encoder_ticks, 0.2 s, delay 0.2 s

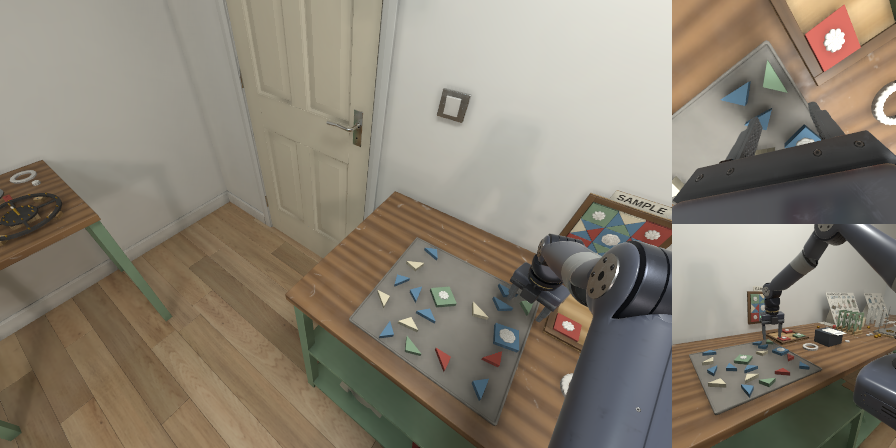R joints -11 63 60 -6 54 30, 648 92 62, 8 -8 -99, -27 -96 5, 69. Torso joints 541. Base. Camera 5 207 771, 55 46 -70, 65 -76 0
1925,2762,2725,1974,2661,2388,69,541,0,0,2048

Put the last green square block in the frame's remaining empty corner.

1777,2735,2791,1881,2619,2778,69,541,0,0,2048
